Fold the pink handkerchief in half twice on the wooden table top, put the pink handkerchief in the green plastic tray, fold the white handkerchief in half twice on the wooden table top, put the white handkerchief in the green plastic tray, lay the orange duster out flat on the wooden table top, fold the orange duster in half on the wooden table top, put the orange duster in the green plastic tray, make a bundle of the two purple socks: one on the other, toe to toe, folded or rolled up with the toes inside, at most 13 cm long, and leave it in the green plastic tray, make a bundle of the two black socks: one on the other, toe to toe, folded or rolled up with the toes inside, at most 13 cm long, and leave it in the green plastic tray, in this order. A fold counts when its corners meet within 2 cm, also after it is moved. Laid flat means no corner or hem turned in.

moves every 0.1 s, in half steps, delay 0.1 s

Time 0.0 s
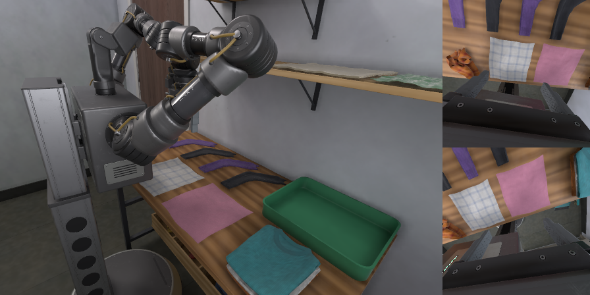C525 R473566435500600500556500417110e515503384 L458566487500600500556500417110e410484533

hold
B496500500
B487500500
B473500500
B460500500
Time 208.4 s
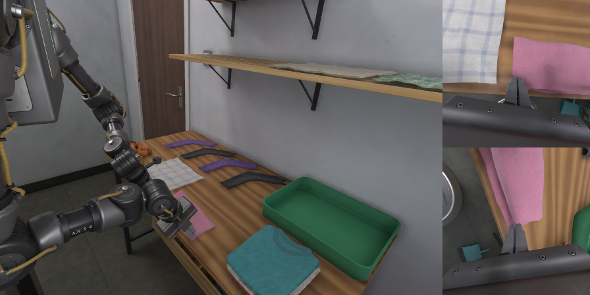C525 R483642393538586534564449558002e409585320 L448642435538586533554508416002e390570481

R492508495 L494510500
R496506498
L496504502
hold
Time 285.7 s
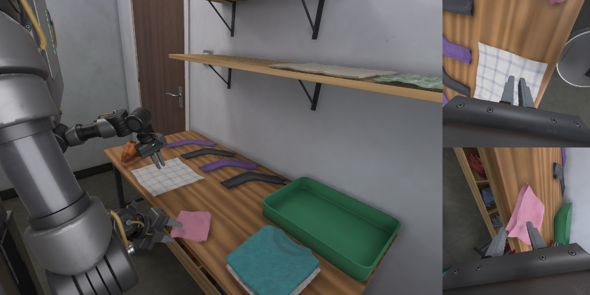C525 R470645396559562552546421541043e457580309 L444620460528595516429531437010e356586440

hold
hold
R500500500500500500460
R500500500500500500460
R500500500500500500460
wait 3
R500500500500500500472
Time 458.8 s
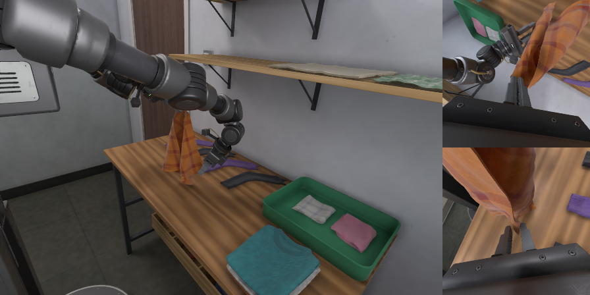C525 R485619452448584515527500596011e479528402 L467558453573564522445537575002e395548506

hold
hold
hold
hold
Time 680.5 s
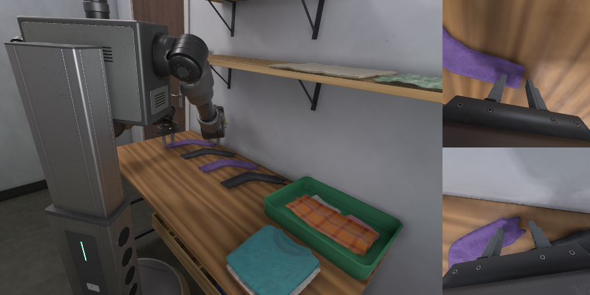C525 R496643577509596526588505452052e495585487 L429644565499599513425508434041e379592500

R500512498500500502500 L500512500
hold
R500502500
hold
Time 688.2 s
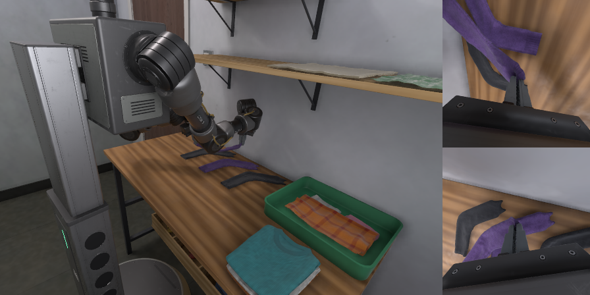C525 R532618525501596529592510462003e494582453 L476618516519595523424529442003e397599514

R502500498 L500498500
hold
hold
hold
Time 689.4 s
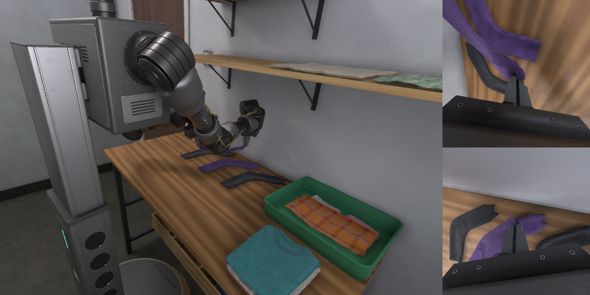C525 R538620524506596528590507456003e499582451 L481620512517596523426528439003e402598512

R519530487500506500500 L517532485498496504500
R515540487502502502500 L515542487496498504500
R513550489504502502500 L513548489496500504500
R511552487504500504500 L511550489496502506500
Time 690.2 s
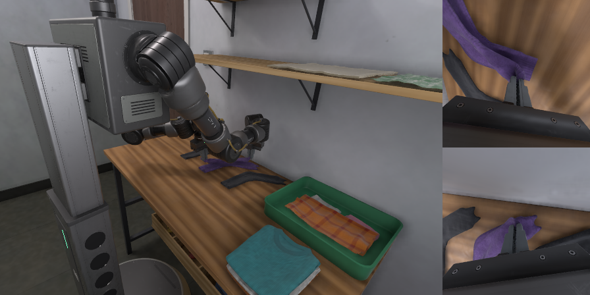C525 R545635519505596529587510453003e508586440 L486636507510598518427520435003e406600503

R507528488502500502500 L505528490496500504500
R505524490 L505522492496500504500
R502520494 L502518494498500504500
R502512496 L502512496498500504500
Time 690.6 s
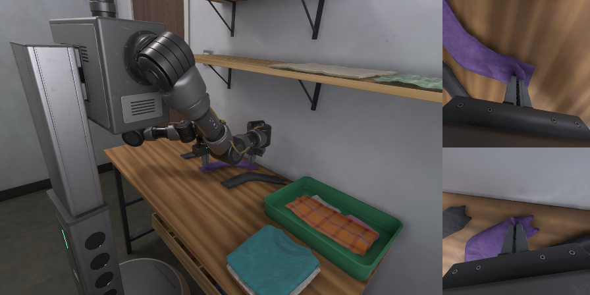C525 R546641517503595530587512453003e510586437 L488642505507599515426516435003e408600499

hold
L500500500
hold
hold
R504500498496500494510 L498500498496500506510
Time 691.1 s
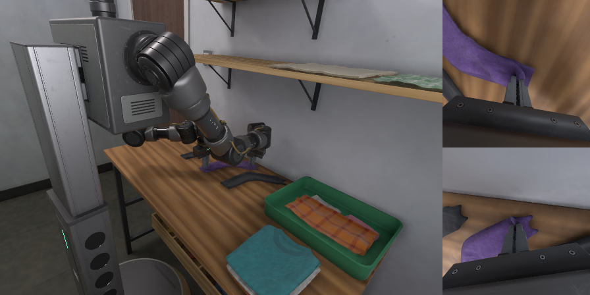C525 R546643517503595530587512453003e510587436 L488644505506599514426514434003e408600498

R508500497493500488500 L494500496491500509509
R506500496 L496500496491500509500e516494495
Le514492507
hold
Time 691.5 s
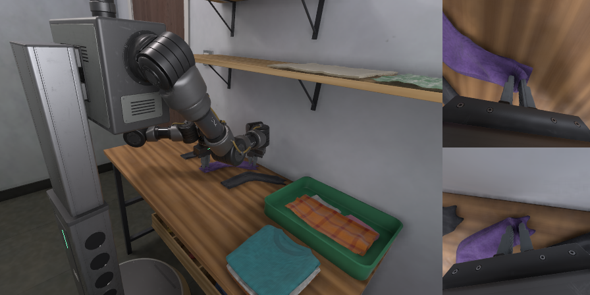C525 R548643516508596527588506453013e511587436 L487644504501599510425507434012e410599496

Le511492513
Le513492515
R502500498498500498513 L498498498498500502510
R508500497496500494500 L494498494496500506500
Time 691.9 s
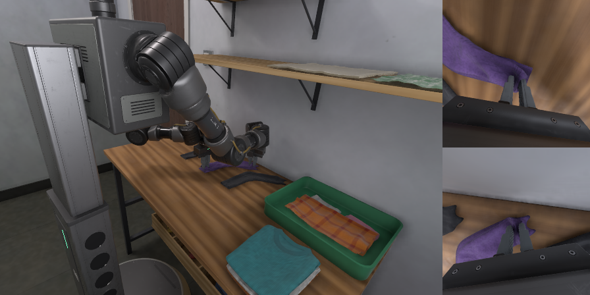C525 R547643516508596527588506453013e511587436 L487644504500600510425507434012e413598499

R512498493497500492527 L493500492494500508520
R515498491496500494500 L491500491494500508500
R515500491498500496519 L491500491496500504511
R514500493 L490500493
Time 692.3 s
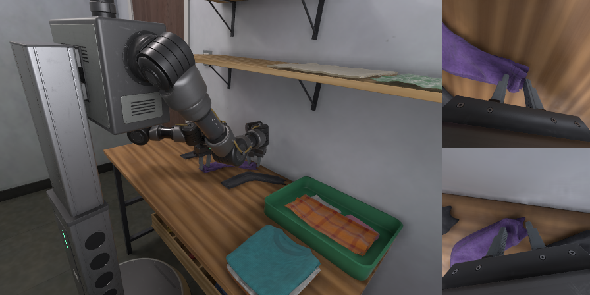C525 R549643515512596525588501453040e512587435 L486644503496600506425501434032e414597498

R510500493 L492500495
hold
hold
R500500500
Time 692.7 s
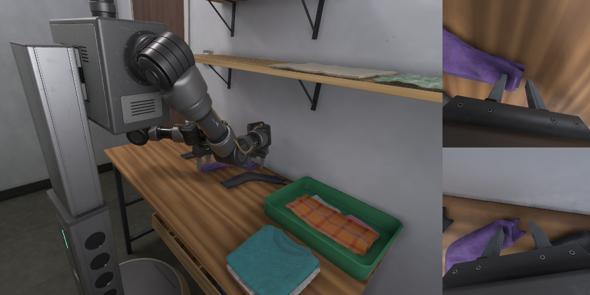C525 R552643514513596525588500453053e513587434 L485643502496600505425500434040e413598498

hold
L500498500
L500484502500500496500e501496516
L498466504503500492500e496496528
L495456508503500490500
L491454513505500488500
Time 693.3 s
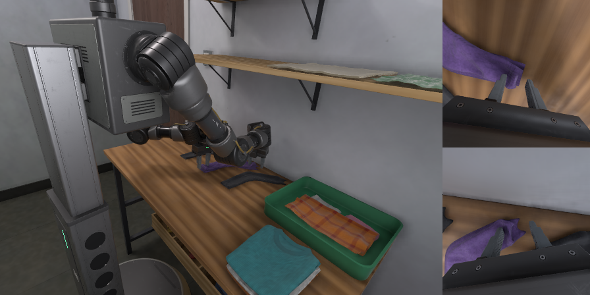C525 R552643514513596525588500453053e513587434 L485640502498600506425503434040e413597501

L485456521505500488500
L478458531505500490500
L467460542505500490500
L458462555507500490500
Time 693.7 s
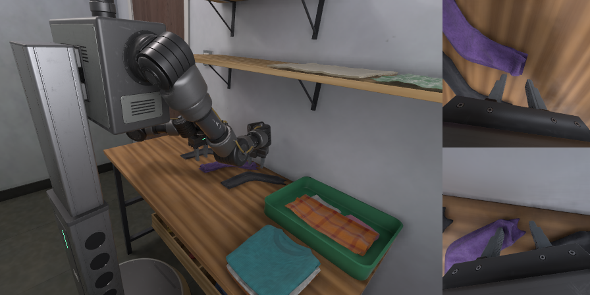C525 R552643514513596525588500453053e513586434 L481630507507599509426511434040e406597512

L448468565507500490500e442498558
L443474571507500490500e437498552
L442482568505502492500e433500542
L446488565504500494500
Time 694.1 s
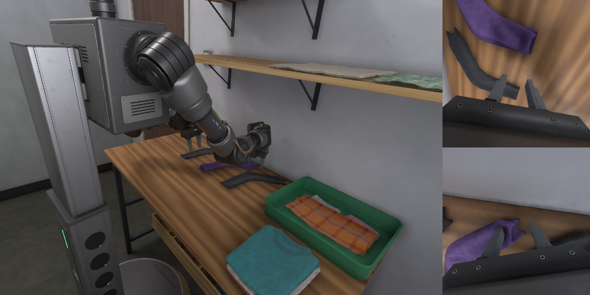C525 R552643514513596525588500453053e513587434 L472624518513598513427519435040e397597520

L452494555504500494500
L461498548
L474498530502500496500
hold
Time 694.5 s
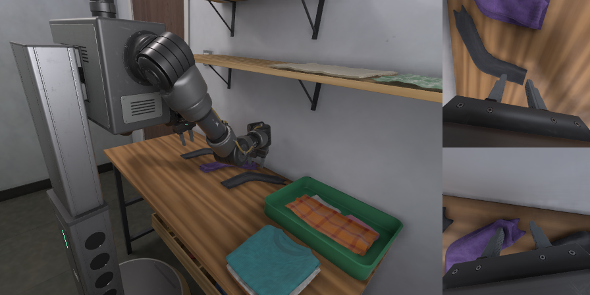C525 R552643514513596525588500453053e513587434 L462623530518597516427524436040e385597524

hold
hold
hold
R500506500502500504500
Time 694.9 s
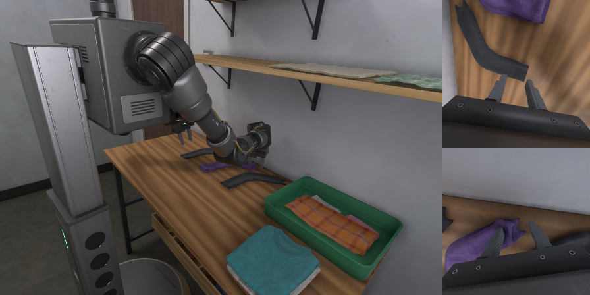C525 R552643514513596525588500453053e513587434 L461623531519597516428525436040e383598524

R500510500505500510500
R500512500505500510500
R500510500503502508495 L500500500
R496508502504500506500
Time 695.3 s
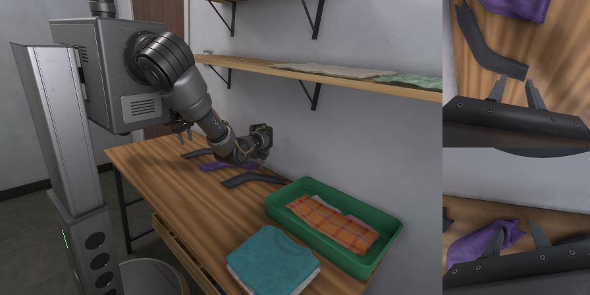C525 R552644514508596527588506453053e513586434 L461623531518597516428525436040e384597524

R494504504502500504489
R492502503502500502500
R492502503502500502494
R492502503502500504500
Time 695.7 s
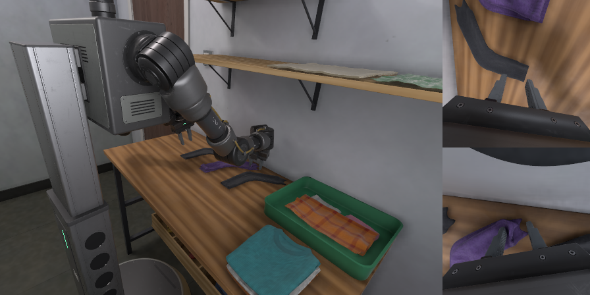C525 R551645514506596528588509452043e513586435 L461623531518597516428525436040e383597524

R492502503502500504494
R492502505502500504500
R492502503502500504493
R492502505504500506500
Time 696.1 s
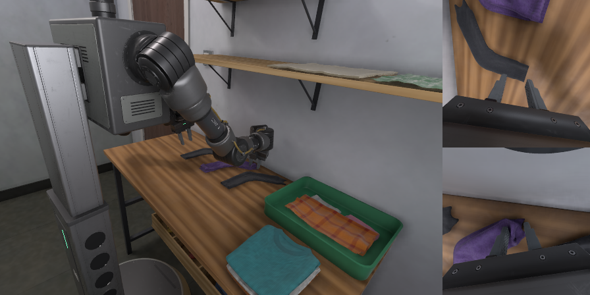C525 R550645515504595530587511453032e512586435 L461623531518597516428525436040e384597524

R494502504504500506494
R492502505504500506500
R492502503502500506494
R492502505502500504500
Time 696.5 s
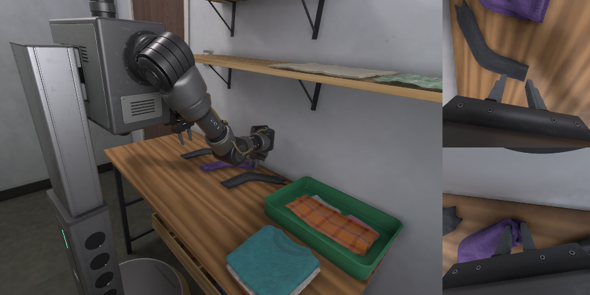C525 R549645515500595532587515453019e512586436 L461623531518597516428525436040e383597524

R494500504502500502496
R492500505
R494500504500500500497
hold
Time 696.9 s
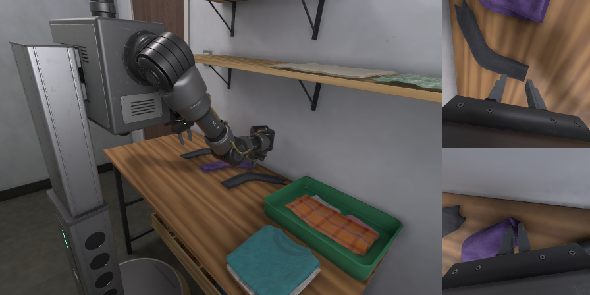C525 R547645516498595533586518453009e511586436 L461623531518597516428525436040e383598524

R500502500500500500504
R500502500500500500495
hold
hold
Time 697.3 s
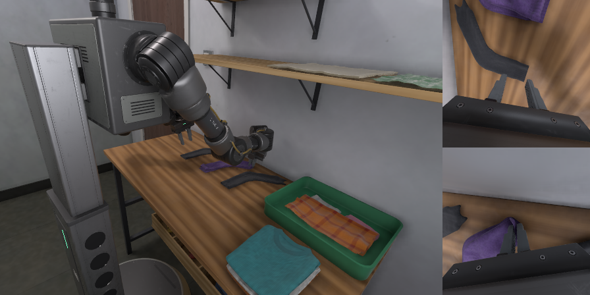C525 R547645516498595532587518453007e511586437 L461623531518597516428525436040e383597524

hold
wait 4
R498492500498498498500
R496484502494496494500
R494478504493494492500
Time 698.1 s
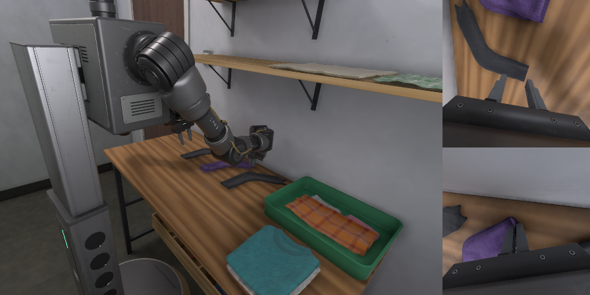C525 R546644516499595532587517453004e511586437 L461623531518597516428525436040e383597524

R492476503492492494500
R488476503492492494500
R486476505493492492500
R482474505491488489500
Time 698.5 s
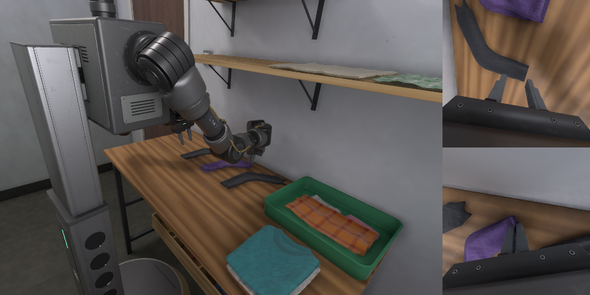C525 R545640517502596527590510457004e510586439 L461623531518597516428525436040e383597524

R478472505489484487500
R474470506487480485500
R467470508487478485500
R463472508485476483500
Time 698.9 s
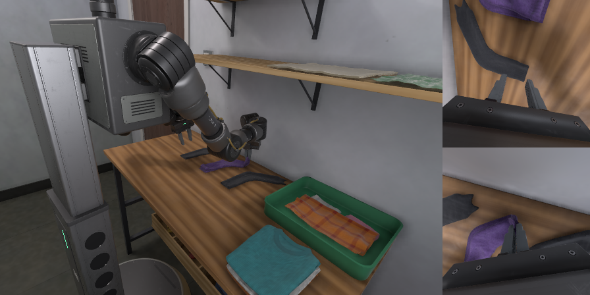C525 R540634518508597521594500466004e507585442 L461623531518597516428525436040e383597524

R459476507485474483500 L500500500
R460480505485472481500
R458482505487470479500
R456486503489468477500
